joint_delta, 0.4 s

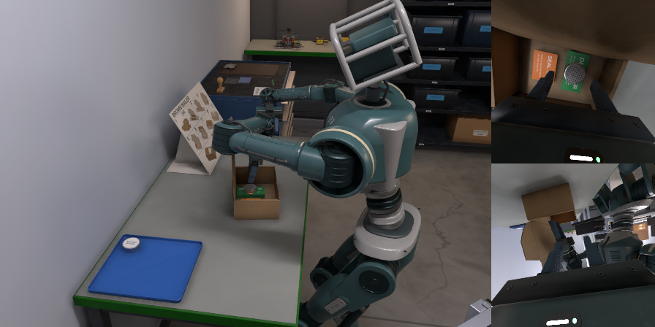R joints 77 47 -89 52 -29 108 -112, 470 -269 173, -45 81 -37, -87 -49 -1, 40. L joints 93 4 -104 91 -98 81 -61, 435 -38 96, 18 10 -98, 50 -87 0, 69. Torso joints 386. Base. Camera -200 1126 863, 43 -77 -48, -87 -49 -1

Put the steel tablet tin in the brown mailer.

L546665502748498523575500 B500500500
